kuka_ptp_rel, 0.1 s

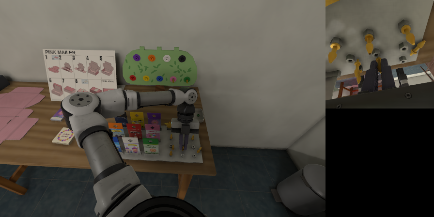R joints -45 97 101 112 60 91 118, 583 -77 796, -50 2 -87, -3 -100 0, 8. Torso joints 546. Base. Camera 252 2 1342, 72 2 -69, 3 -100 0

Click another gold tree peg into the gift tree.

PTP_REL {A1 -0.22, A2 0.72, A3 -1.05, A4 0.19, A5 -0.99, A6 0.67, A7 -0.21}
GRIP(0.0)
